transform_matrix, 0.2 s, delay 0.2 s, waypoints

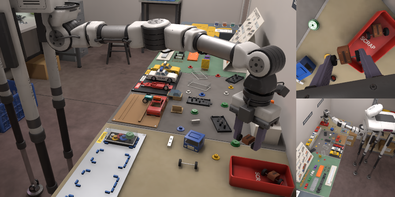R 819 -389 892, 0 1 -100, 62 -79 -1, 51. Base. Camera 557 -965 1322, -1 88 -47, 100 1 1
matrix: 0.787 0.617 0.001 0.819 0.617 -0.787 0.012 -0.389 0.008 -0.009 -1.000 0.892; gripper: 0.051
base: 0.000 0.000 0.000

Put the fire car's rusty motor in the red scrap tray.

matrix: 0.787 0.618 0.001 0.819 0.617 -0.786 0.013 -0.388 0.008 -0.010 -1.000 0.891; gripper: 0.041
base: 0.001 -0.029 0.000
